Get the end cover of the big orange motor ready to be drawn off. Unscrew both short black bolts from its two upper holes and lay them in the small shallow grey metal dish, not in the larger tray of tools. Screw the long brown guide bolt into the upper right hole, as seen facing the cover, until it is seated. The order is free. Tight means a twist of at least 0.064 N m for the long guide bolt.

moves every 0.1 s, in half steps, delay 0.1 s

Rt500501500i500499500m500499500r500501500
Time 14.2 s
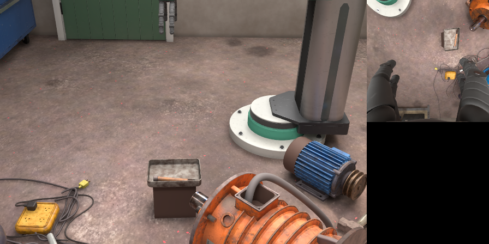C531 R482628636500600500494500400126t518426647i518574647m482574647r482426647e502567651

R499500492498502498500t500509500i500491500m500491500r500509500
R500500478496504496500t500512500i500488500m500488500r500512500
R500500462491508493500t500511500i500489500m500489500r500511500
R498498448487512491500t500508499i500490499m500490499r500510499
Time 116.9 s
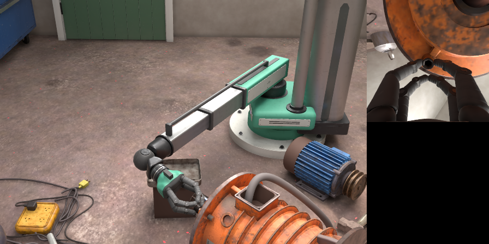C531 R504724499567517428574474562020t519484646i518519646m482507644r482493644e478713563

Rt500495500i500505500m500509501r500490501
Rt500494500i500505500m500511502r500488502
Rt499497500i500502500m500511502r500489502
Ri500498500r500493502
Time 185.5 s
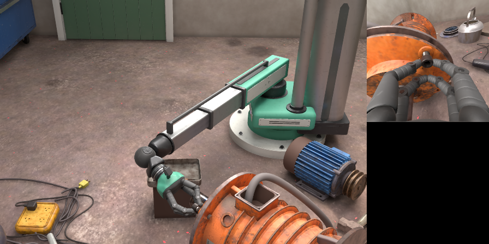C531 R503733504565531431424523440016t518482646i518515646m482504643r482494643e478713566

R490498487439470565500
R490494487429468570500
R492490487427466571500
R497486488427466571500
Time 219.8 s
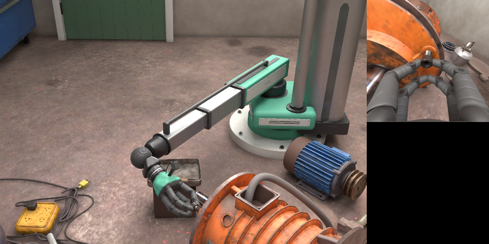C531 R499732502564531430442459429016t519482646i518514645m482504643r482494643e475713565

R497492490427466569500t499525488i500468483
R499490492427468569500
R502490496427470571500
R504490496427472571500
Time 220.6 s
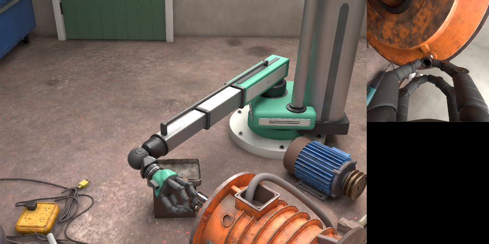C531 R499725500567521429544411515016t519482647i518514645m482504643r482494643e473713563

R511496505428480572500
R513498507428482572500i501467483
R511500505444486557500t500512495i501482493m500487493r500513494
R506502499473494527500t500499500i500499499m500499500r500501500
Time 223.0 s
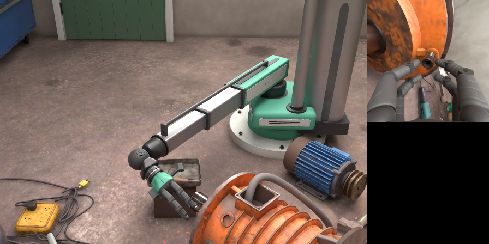C531 R498731501565528430475420445029t519478646i518523646m482522646r482478646e473713563

R507508511571530432500
R510506513569532432500
R511504513569532430500
R511500511569532430500
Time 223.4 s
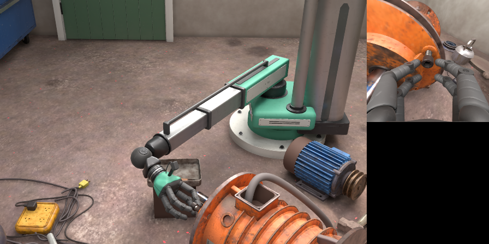C531 R500732503565531431432481429029t519478646i518523646m482522646r482478646e475713565

R509500507552526446500
R504500504525512475500
hold
hold
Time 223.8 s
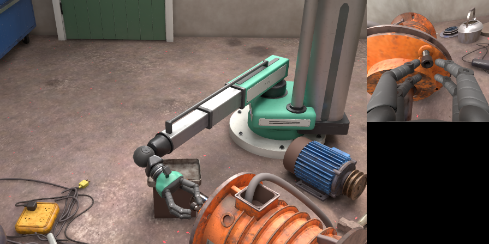C531 R502732505565532431424525440029t519478646i518523646m482522646r482478646e477713567

R500498500500500500500
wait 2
Rt500504500i500496500m500497500r500504500
Ri500495500m500496500r500505500
Rt500504500m500496500
Rt500499500i500495500m500496500r500505500
R500500500t500499500i500495500m500496500r500505500
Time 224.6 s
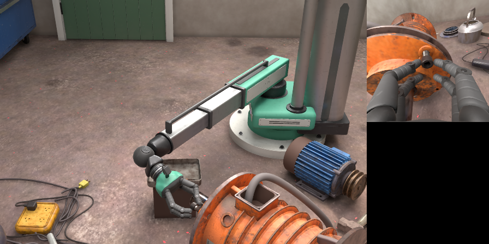C531 R502732505565531431424525440022t519480647i518519647m482519646r482482646e477713567

Ri500495500m500496500r500505500
Ri500500499m500496500r500505500
Ri500501499m500496500r500504500
Rm500496500
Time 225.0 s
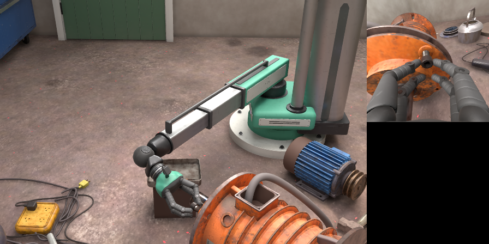C531 R501732505565531431424525440021t519479647i518516647m482514646r482487647e477713567

Rt500509497i500486495m500489495r500511495
Rt500518492i500473488m500478488r500523487
Rt500525488i500464480m500470481r500531480
R500500500494498505500i500465481m500474484r500526483
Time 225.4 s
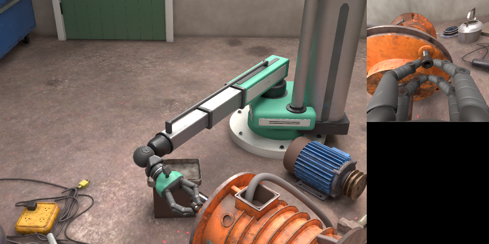C531 R502732505565531431424525440018t519482646i518515646m482507644r482495644e477713567

R496500496471486531500m500475485r500525484
R491498491446474556500
R489496489435468568500t499522490
R491494489431468570500
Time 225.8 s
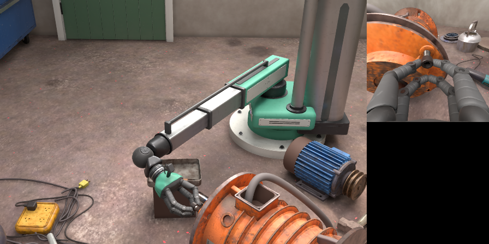C531 R500733504565531431428495431016t519483645i518514645m482506643r482496643e476713566

R493492489429468570500
R497492490429468570500
R499490492427468571500t499525488i500468483
R501490494427468571500
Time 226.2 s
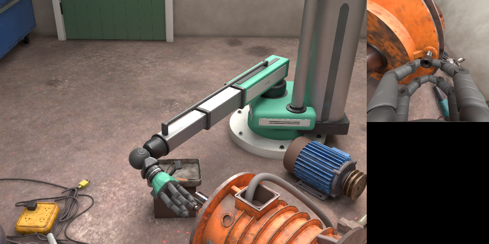C531 R498731501565529429465429439016t519481646i518513644m482506643r482496643e474713564

R503490494427470571500
R506490495427472571500
R508492499427474571500
R508492499427476571500i500469485
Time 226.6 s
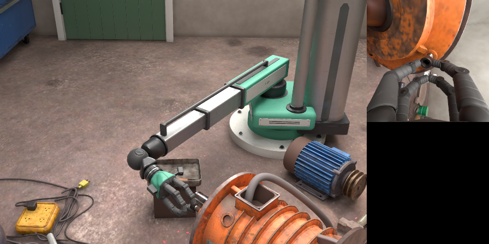C531 R498727500567523429519403487016t519481646i518513644m482506643r482496643e473713563

R510494501427478571500
R510494503426480573500
R513496505426482573500i500467483
R513498505431484568500t500518492i500474488m500481490r500519489
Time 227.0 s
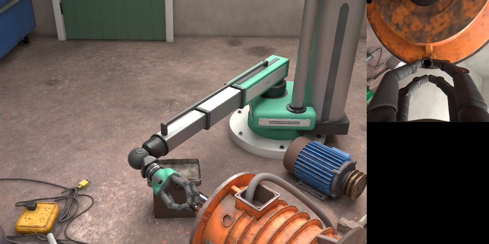C531 R500724501568518429562434542016t518483646i518514645m482506643r482496643e474713564

R508500501459490543500t500506498i500490497m500493497r500507497
R504502498486498518500t500498500i500500499m500501500r500499500
Rt500497501i500501500m500502500r500498500
Rt500496501i500501500m500503500r500497500
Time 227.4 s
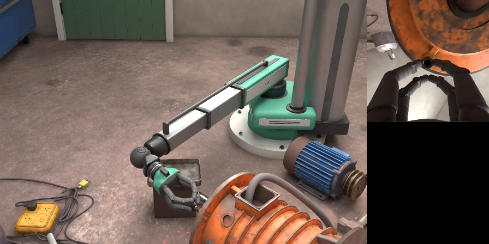C531 R501723502568517428573474563018t518483646i518517646m482507644r482495644e475713565

Rt500495501i500502500m500503500r500497500
Rt500498500i500501499m500503500r500497500
Rt500500499
hold
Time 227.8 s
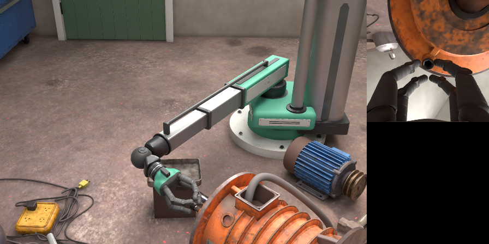C531 R501724501567517428574474562026t518478646i518520646m482511644r482491644e475713565

Rt500501500
R500500500506500495500
R496502496531508470500
R491506493558516443500
R489508493571518432500
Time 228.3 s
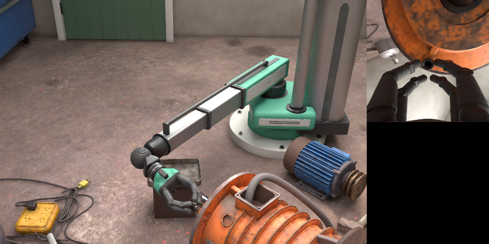C531 R501724501567518428570453554025t518479646i518520646m482511644r482490644e475713565

R489510493573520431500
R491512495573522431500
R494514499575522431500
R496514500575524433500i500498500
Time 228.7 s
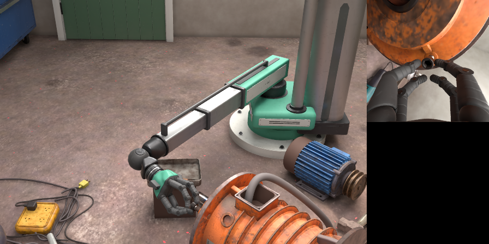C531 R499727500566522429535407504025t518479646i518521646m482511644r482490644e473713563

R498516502575526433500i500499500
R501514506573526433500
R501514508571528434500
R503512510573530431500
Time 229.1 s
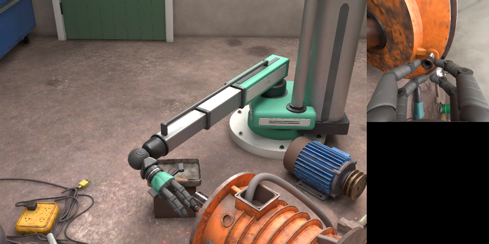C531 R498730501566528430483415450025t518479646i518520646m482511644r482490644e473713563

R507510511571530432500
R509508511569532432500i500501500m500507501r500491501
R510506513569532430500t500499500m500508502r500490502
R511504513569532430500i500501501m500508502r500490502
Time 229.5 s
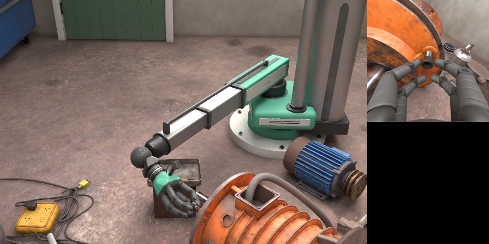C531 R500732503565531430436472428025t518479646i518520646m482514644r482487644e475713565

R511500511563530435500t500503500i500498501m500500502r500501502
R507498505538520460500t500504500i500497500r500502501
R502500502513506487500i500495500
R500500500t500499500i500495500m500496500r500505500
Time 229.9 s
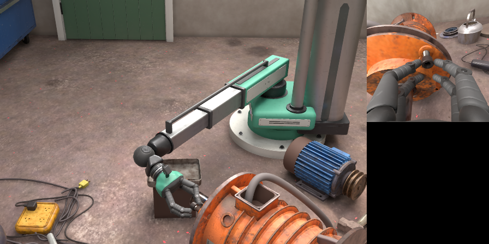C531 R502732505565531430424525440022t518481646i518519646m482517646r482484646e477713567

R500500498500500500500m500495500
Ri500501500r500505500
R500500500m500496500r500504500
Rt500509497i500486495m500489495r500511495
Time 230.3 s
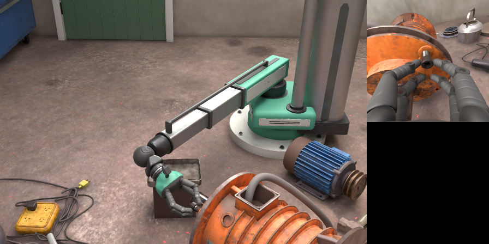C531 R502732505565531430424525440022t518479646i518517647m482512646r482488646e477713567

Rt500519493i500472488m500477488r500523488
Rt500525488i500464480m500470480r500530480
R500500500496498504500i500466481m500475484r500526484
R496500496471486529500t500524489i500466481m500475485
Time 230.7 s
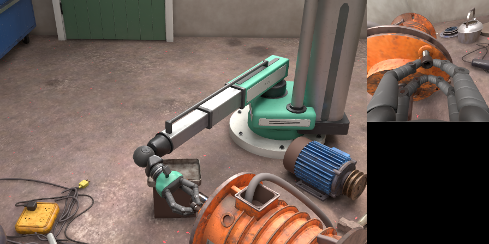C531 R502732505565531431424525440016t519483646i518515646m482505643r482495643e477713567

R489500491446474558500m500475485
R489498489433468570500
R491496489431468570500
R493492489431468568500
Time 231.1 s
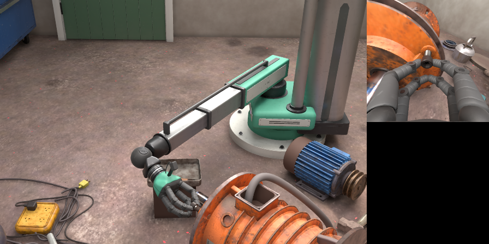C531 R499732503564531430438468428016t519482646i518514645m482505643r482495643e475713566

R495492491429468570500
R499490492427468571500
R501490494427468571500t499526487i500468483
R502490496427470571500
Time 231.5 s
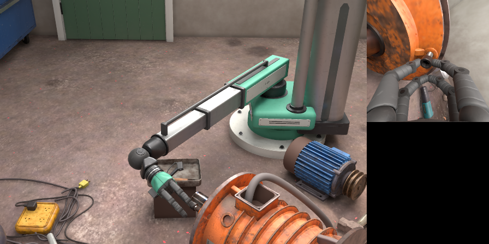C531 R498729500565526429485413453016t519481647i518514645m482505643r482495643e473713564

R504490498427472571500
R506490499427474571500
R508492501427476571500i501469484
R508492503428478572500
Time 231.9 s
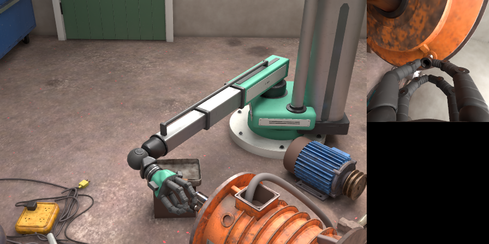C531 R498726500567521429538408508016t519482647i518514645m482505643r482495643e473713563

R511494505426480573500
R511496505426480573500
R511498507433482568500t499519492i501475489m500481489r500520489
R508500503459490543500t500506498i500490497m500493497r500507497
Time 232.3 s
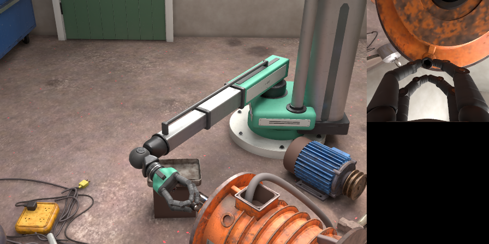C531 R500724502568517429570457557016t519484646i518515646m482505643r482495643e474713565

Rt500498500i500499499m500501500r500499500
R502502498498500504500t500497501i500500499m500502500r500498500
Rt500496500i500501499m500503500r500497500
Rt500495501i500502500m500503500r500497500
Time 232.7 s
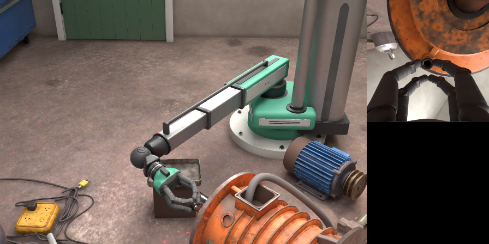C531 R501724502568517428573474563021t519481646i518518646m482508644r482493644e475713565

Rt500496500i500504500m500510501r500489501
Rt500499500i500504500m500511502r500488502
Ri500504500m500511502r500489502
Ri500501501m500507502
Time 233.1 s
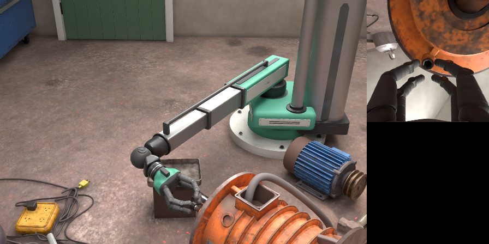C531 R501724502568517428573474563029t519477646i518522646m482517645r482483645e475713565

R500500500506502495500r500496501
R496502496531508470500
R491506493558514445500
R489508491571518434500
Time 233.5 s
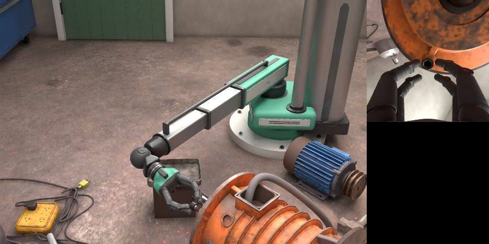C531 R500724501567518428570453554029t519478646i518522647m482521646r482478646e475713565

R489510493573520431500
R491512495575522431500
R494514499575524433500
R496514500575524433500
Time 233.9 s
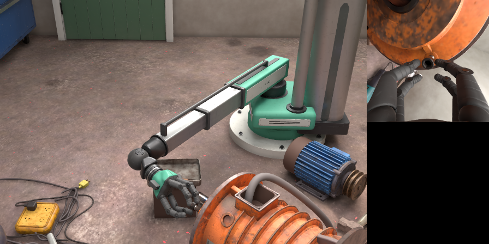C531 R498727500567522429535407504029t519478646i518522647m482521646r482478646e473713563

R498514502575526433500
R501514506573528433500
R503512508573528433500
R503512510573528431500
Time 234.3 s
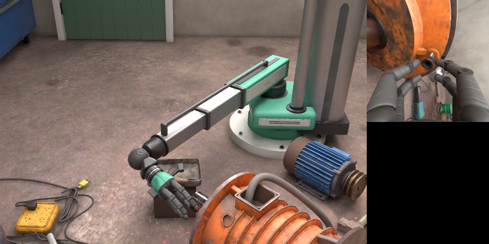C531 R498730501565528430482415450029t519478646i518522647m482521646r482478646e473713563

R505510511571530432500
R508508513571532432500
R510504513569532432500
R511502511569532430500
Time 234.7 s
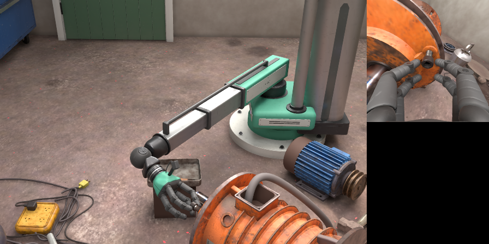C531 R499732503565531430436473428029t519478646i518522647m482522646r482478646e475713565

R511500509563530435500
R509500505540518459500
hold
hold
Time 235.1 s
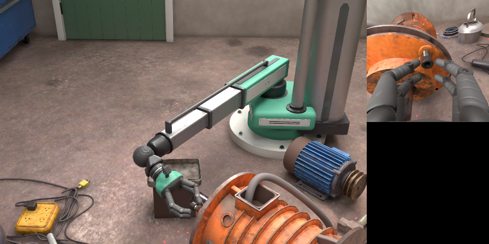C531 R502732505565531431424525440029t519478646i518522647m482522646r482478646e477713567

R498498500500500500500
hold
R500500500
hold
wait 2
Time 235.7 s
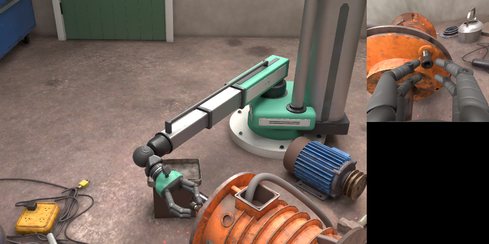C531 R501732505565531431424525440029t519478646i518522647m482522646r482478646e477713567

Rt500504500i500495500m500496500r500504500
hold
Rt500504500i500494500m500496500r500504500
Rt500499500i500494500m500495500r500504500
Ri500494500r500504500
Ri500499499m500496500r500504500
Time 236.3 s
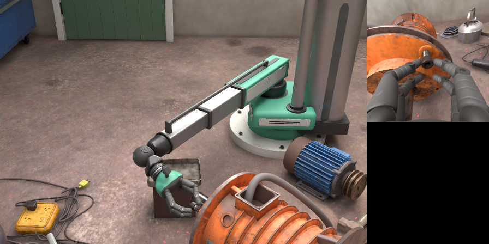C531 R501732505565531431424525440021t519480647i518517647m482517646r482482646e477713567

Ri500500499m500495500r500504500
Rr500504500
Rm500496500r500504500
Rt500509497i500486495m500489495r500511495
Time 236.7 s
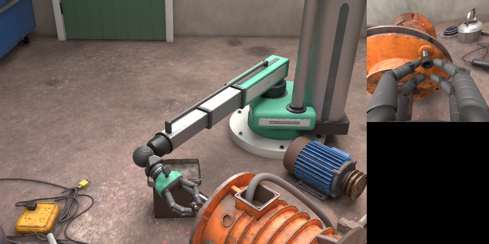C531 R501732505565531431424525440022t519479646i518517647m482512646r482487646e477713567

Rt500518493i500473488m500478488r500522488
Rt500524489i500464480m500470481r500529481
R498500498484494516500m500475484r500525485
R491500495457480545500t500523489m500475484r500525485
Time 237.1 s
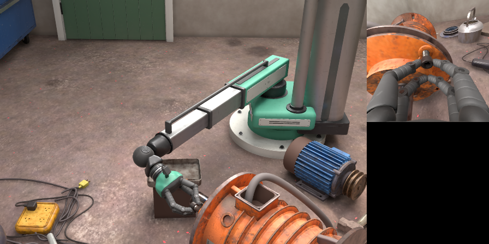C531 R501732505565531431424525440017t519482646i518515646m482505643r482494643e477713567

R489498491439470565500
R489496489431468570500
R491494491429468570500
R495492491429468570500
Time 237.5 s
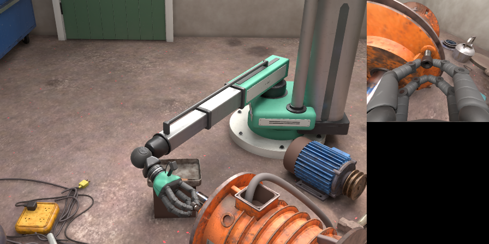C531 R499732503564531430438468429016t520482646i518514646m482504643r482495643e475713565

R497490490427468571500
R499490492427468571500
R501490494427468571500i501468483
R504490496427470571500
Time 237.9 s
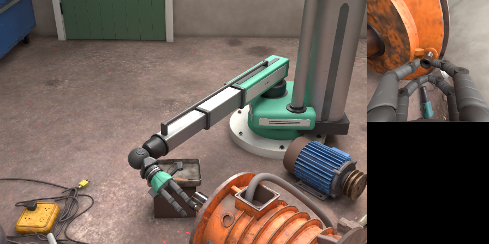C531 R498729501565526429484413453016t520481646i518513645m482504643r482495643e473713564

R504490500425474571500
R506490501425476571500t498525488i501469484
R508492501426478573500
R508494503428478572500
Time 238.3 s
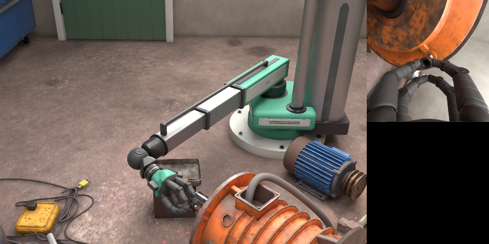C531 R498726500567520428538408509016t519481646i518513645m482504643r482495643e473713564

R509496505428480572500
R511496505428482572500t500524488i501467483
R509498505444486557500t500512495i501482493m500487493r500513494
R504500502473494529500t500499500i500499499m500499500r500501500
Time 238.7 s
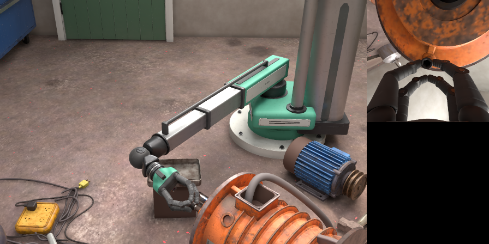C531 R500724502568517428571457556016t518483645i518515646m482504643r482495643e474713565

Rt500498500i500500499m500501500r500499500
Rt500496500i500501499m500502500r500498500
R500500498500500502500t500496500i500502499m500503499r500497499
R500500498m500503500r500497500
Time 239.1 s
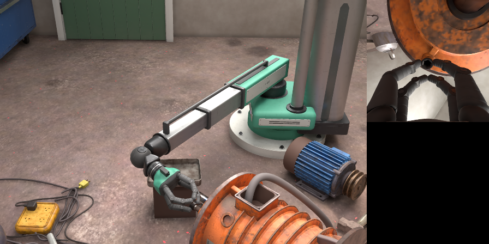C531 R501724502567517428573473563021t518480646i518518646m482507644r482492644e475713566

Rt500500501i500501500
Rt500502500
R498502498516504484500
R493504495545512455500
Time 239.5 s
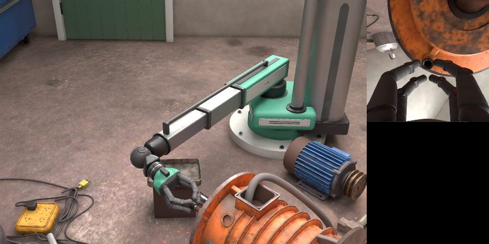C531 R501724502567517428573474563025t518479646i518520646m482509644r482490643e475713566

R489506491565518436500
R489510491573520431500
R491512495575520431500
R494512497575522431500
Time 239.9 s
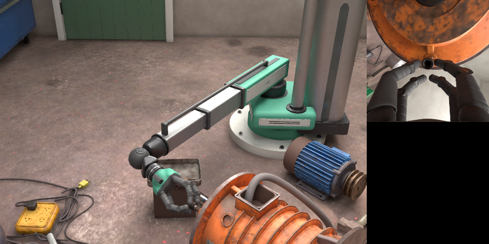C531 R499725500567520428557424532025t518480646i518520646m482509644r482490643e474713564

R494514499575524433500i500498499
R496514502573524433500
R499514506573526433500
R501514508573528433500
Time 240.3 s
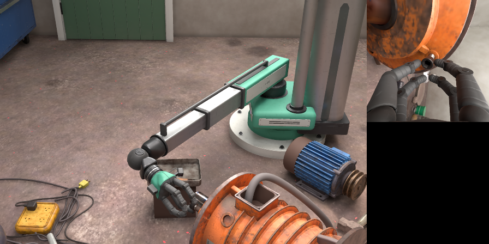C531 R498728500566525429509404475025t518480646i518520646m482509644r482490643e473713563

R503514508573528433500i500498500
R505512509573530431500
R507508511571530432500
R510506513569532432500
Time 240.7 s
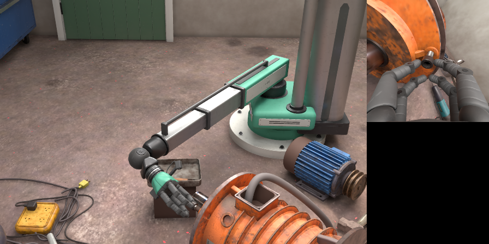C531 R498731502565530430456440433024t518480646i518519645m482509644r482490643e474713565

R511504513569532430500
R513502511569532430500
R509500507552524446500t500503501i500502501m500501503r500498503
R504498504525512473500
